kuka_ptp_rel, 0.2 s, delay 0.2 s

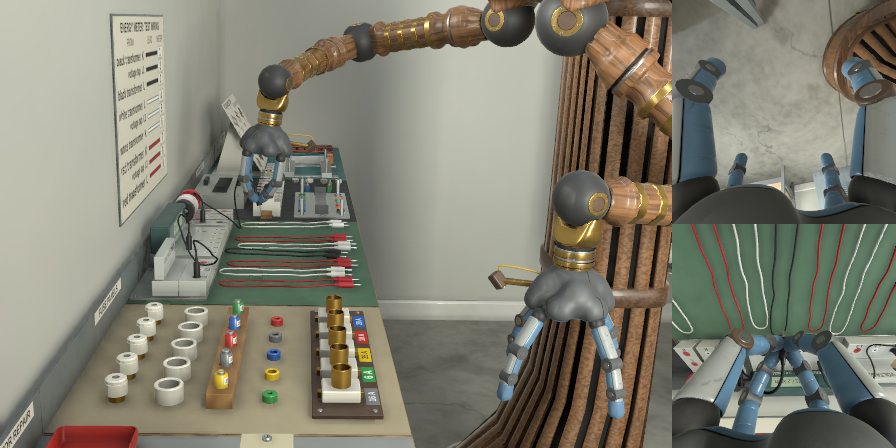R joints 46 83 -104 107 71 -75 20, 679 -188 149, 14 0 -99, 71 70 10, 8, tips 0 -13 175, 11 0 175, 2 14 176, -16 -1 177. L joints -25 -54 67 130 48 -97 96, 158 597 51, 0 0 -100, 45 -89 0, 195, tips 0 110 179, 110 0 179, 0 -110 179, -110 0 179. Torso joints 458. Base. Camera 550 1700 576, -3 -97 -25, -100 3 3

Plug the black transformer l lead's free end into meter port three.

R: PTP_REL {A1 -4.07, A2 -1.31, A3 -0.77, A4 -3.59, A5 -6.72, A6 2.39, A7 2.67}
R: GRIP(0.0)
R: SET_index({index_x 0.9, index_y 0.5, index_z 1.0})
R: SET_middle({middle_x -1.2, middle_y -0.1, middle_z 0.8})
L: PTP_REL {A1 0.02, A2 0.02, A3 -0.08, A4 -0.07, A5 -0.07, A6 0.07, A7 -0.03}
